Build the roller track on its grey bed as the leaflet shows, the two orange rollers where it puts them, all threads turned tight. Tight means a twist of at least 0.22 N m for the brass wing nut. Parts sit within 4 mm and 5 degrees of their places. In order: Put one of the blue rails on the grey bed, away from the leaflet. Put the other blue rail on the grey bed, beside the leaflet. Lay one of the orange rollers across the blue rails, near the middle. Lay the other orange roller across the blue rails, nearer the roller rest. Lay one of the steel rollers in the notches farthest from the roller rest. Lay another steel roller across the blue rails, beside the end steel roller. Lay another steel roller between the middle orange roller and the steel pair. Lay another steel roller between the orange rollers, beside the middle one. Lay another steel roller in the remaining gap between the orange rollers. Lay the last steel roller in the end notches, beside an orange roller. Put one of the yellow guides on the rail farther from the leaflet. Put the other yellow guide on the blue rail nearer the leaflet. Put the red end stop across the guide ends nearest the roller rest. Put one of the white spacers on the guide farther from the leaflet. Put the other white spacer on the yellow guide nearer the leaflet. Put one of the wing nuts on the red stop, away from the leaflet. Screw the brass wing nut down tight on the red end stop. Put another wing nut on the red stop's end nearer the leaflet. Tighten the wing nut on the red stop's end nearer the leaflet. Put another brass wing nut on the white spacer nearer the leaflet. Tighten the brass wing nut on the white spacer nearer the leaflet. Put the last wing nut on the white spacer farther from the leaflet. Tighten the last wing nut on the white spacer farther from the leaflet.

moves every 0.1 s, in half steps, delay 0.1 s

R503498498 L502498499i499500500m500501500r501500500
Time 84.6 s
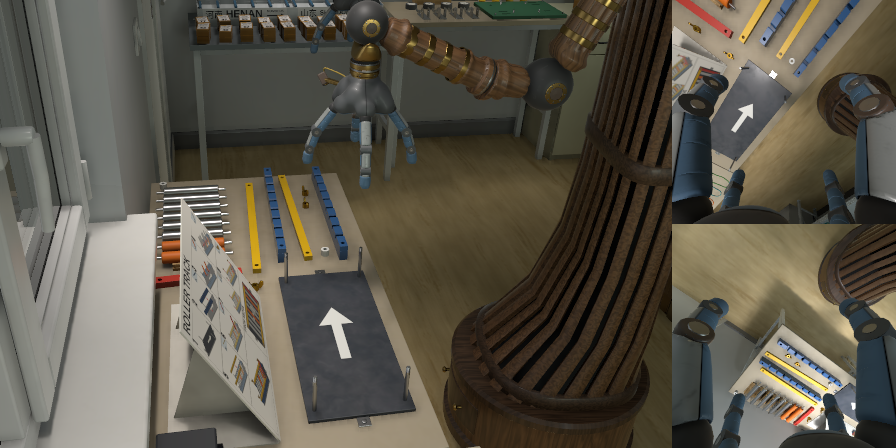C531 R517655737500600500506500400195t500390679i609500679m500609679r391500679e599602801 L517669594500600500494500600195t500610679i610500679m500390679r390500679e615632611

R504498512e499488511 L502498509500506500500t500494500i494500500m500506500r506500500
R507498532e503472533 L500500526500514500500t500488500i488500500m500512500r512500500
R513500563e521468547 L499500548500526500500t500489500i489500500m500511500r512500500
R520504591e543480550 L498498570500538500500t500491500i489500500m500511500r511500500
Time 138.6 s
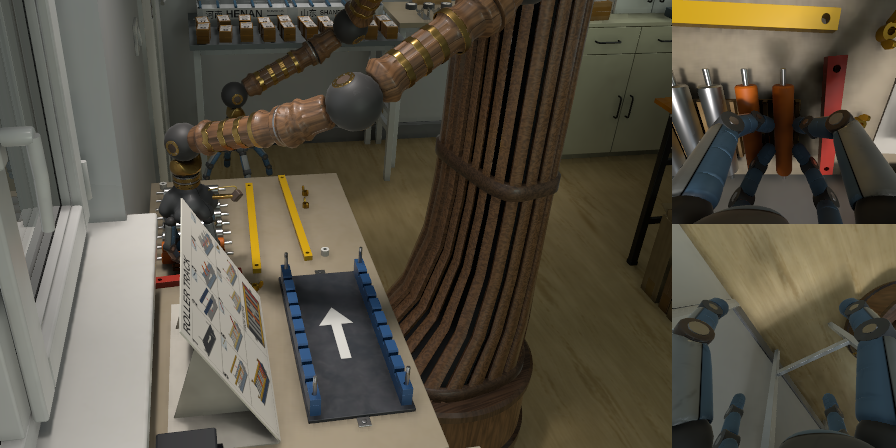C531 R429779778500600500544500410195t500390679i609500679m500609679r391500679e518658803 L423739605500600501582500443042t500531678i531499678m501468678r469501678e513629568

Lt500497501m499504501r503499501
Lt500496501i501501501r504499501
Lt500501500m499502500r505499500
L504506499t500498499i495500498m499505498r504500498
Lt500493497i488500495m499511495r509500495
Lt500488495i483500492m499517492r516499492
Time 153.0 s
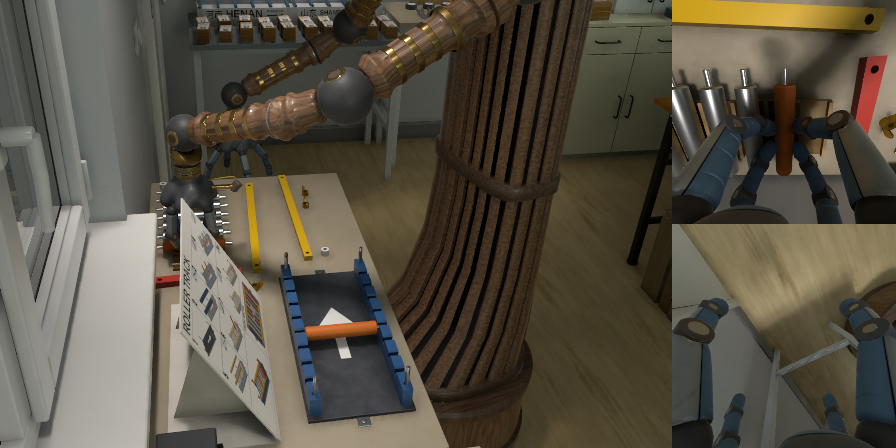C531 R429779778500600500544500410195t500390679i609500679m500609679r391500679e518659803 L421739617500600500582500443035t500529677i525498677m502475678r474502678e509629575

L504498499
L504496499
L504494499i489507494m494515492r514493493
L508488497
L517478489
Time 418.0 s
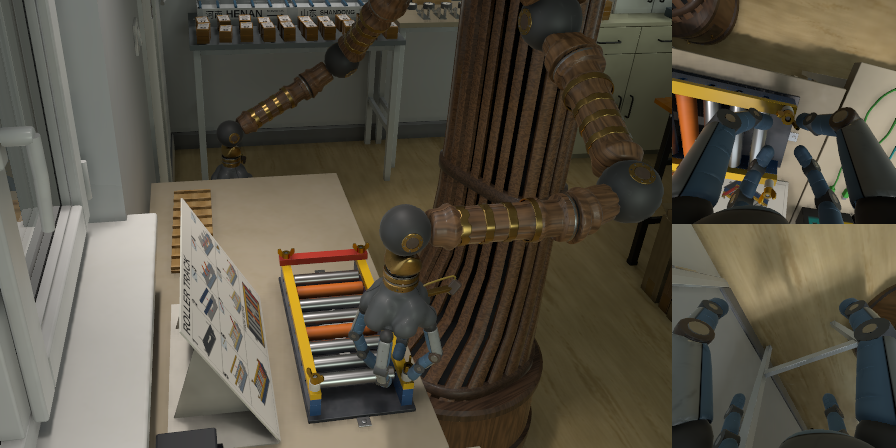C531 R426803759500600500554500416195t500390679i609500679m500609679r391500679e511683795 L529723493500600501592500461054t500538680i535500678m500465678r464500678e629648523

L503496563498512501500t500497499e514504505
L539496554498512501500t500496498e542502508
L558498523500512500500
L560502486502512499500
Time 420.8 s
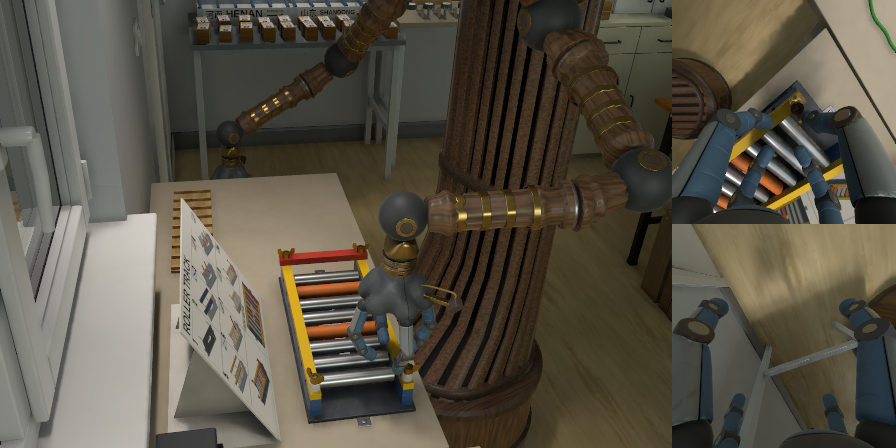C531 R426803760500600500554500416195t500390679i609500679m500609679r391500679e511683795 L531723505500600499521500402058t500543681i535500678m500465678r464500678e634641521

L531500517502530499500t500483494e520486500
L533500517502530499500t500482493e520484500
L532500516502522499500t500480493
L525500513502508496500t500479492
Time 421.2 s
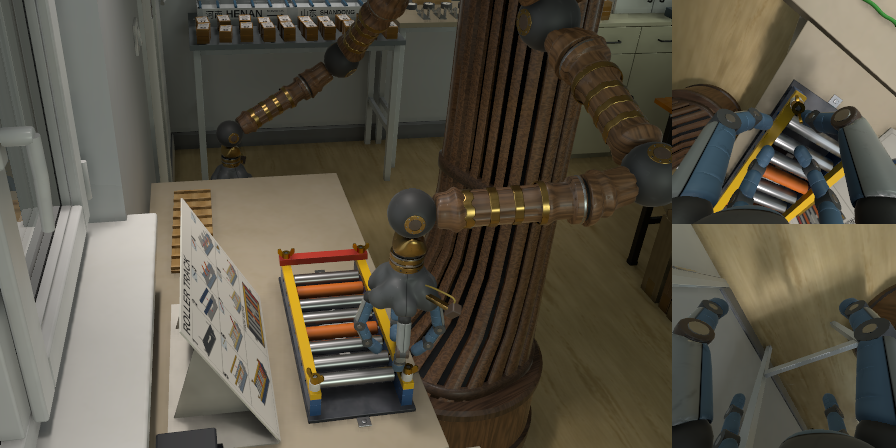C531 R426803760500600500554500416195t500390679i609500679m500609679r391500679e511683795 L535723507499600499495499400059t500543681i535500678m500465678r464500678e639638521

L520500510502498496500t500477491
Lt500476490
Lt500475489
L515500509t500473489
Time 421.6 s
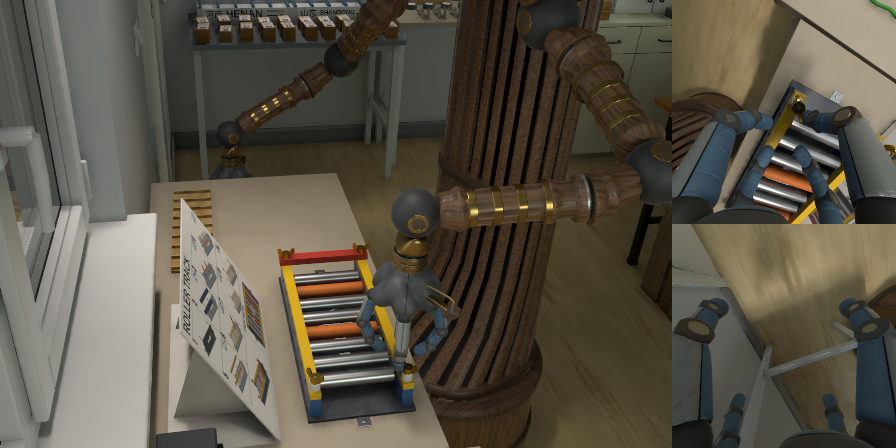C531 R426803760500600500554500416195t500390679i609500679m500609679r391500679e511683795 L535723507498600499488499401059t500543681i535500678m500465678r464500678e640637521

L506498505t500473488
L498496501503494498500t500472488
L492494493t500473487
L491484492
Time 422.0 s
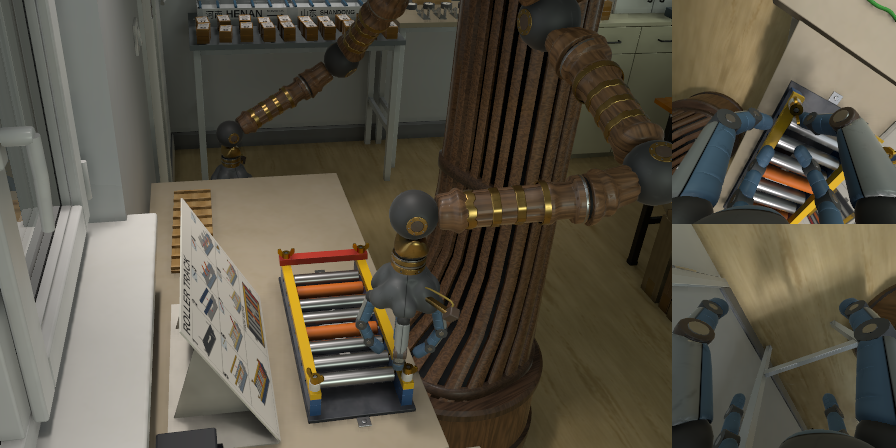C531 R426803759500600500554500416195t500390679i609500679m500609679r391500679e511683795 L535723505499600500489500401053t500537680i535500678m500465678r464500678e638637521

L491474495
L495466494t500493496
L496464495t500515508
L496458501t500520510
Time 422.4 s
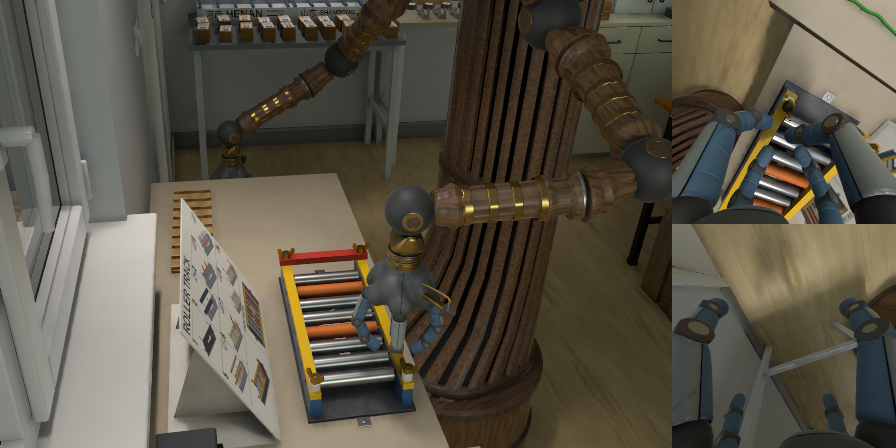C531 R426803760500600500554500416195t500390679i609500679m500609679r391500679e511682795 L533719504499600500491500400030t500514668i535500678m500465678r464500678e635635520

L491444505t500517508
L489434509e485462487
L487434513
L489442511
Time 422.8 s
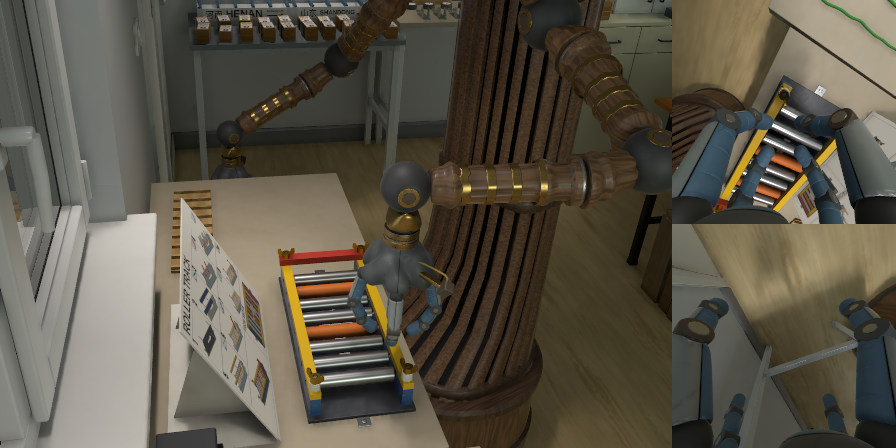C531 R426803760500600500554500416195t500390679i609500679m500609679r391500679e511683795 L530706505500600500491500400051t500535679i535500678m500465678r464500678e633627517

L493458508
L495476504
hold
L501498502
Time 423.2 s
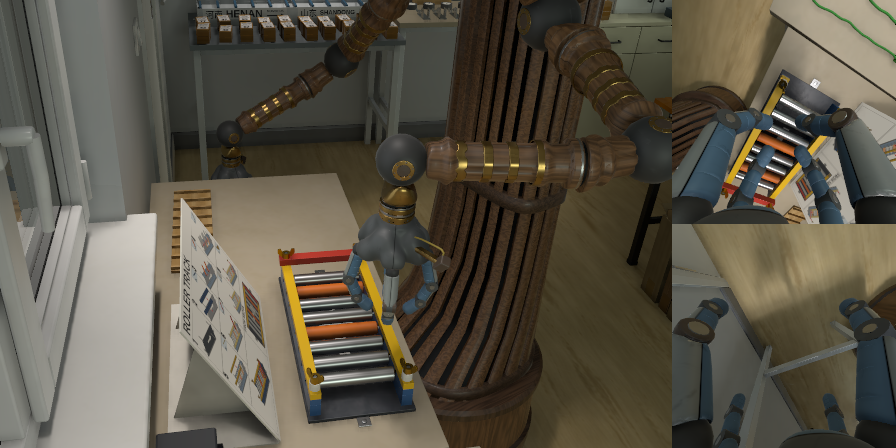C531 R426803760500600500554500416195t500390679i609500679m500609679r391500679e511683795 L528698506500600500491500400051t500535679i535500678m500465678r464500678e632625516

hold
L503498500
hold
hold
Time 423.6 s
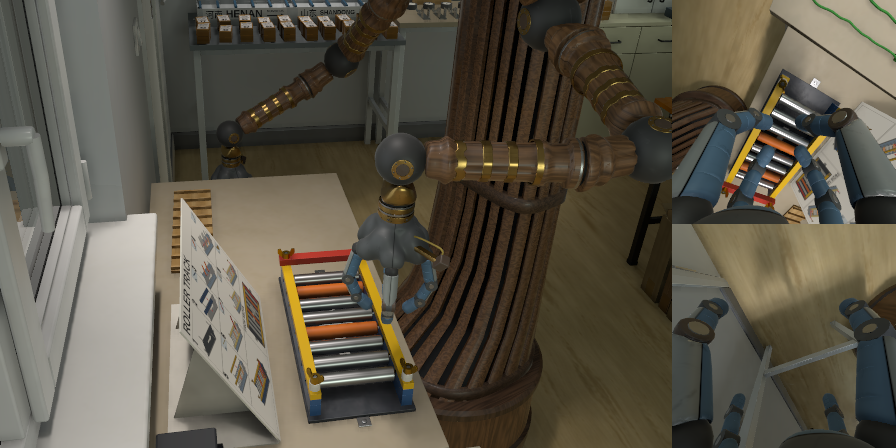C531 R426803760500600500554500416195t500390679i609500679m500609679r391500679e511683795 L528698506500600501491500400051t500535679i535500678m500465678r464500678e632625516

hold
hold
hold
hold
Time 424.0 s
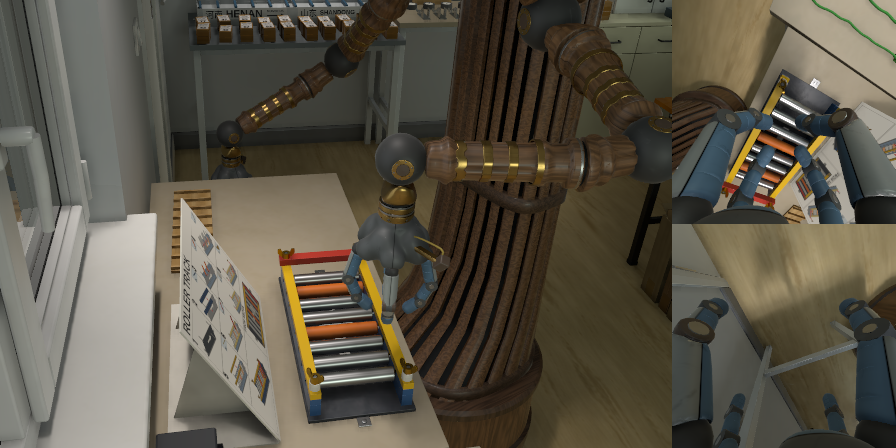C531 R426803760500600500554500416195t500390679i609500679m500609679r391500679e511683795 L528698506500600501491501400051t500535679i535500678m500465678r464500678e632625516

done
